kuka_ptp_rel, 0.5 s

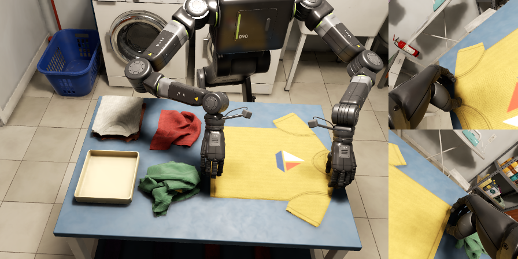R joints 64 47 -66 103 39 -79 64, 545 -234 68, -1 0 -100, 98 -21 -1, 35, tips 16 26 123, 21 73 125, 4 77 125, -12 77 122, -27 79 109. L joints 68 31 -69 78 47 -61 36, 627 144 39, 1 0 -100, -98 20 -1, 43, tips 15 -18 124, 21 -76 125, 4 -76 125, -12 -77 122, -27 -79 109. Torso joints 286. Base. Camera 1259 -447 1034, -67 13 -73, 17 99 2

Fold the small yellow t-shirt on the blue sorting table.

R: PTP_REL {A1 -2.76, A2 -0.58, A3 -2.16, A4 -2.04, A5 -3.15, A6 3.97, A7 1.63}
R: GRIP(43.8)
R: SET_thumb({thumb_x -0.4, thumb_y -8.6, thumb_z 1.3})
R: SET_index({index_x 0.0, index_y 3.5, index_z 0.5})
L: PTP_REL {A1 -1.27, A2 -0.19, A3 -0.22, A4 -0.78, A5 -0.88, A6 1.45, A7 0.04}
L: GRIP(43.4)
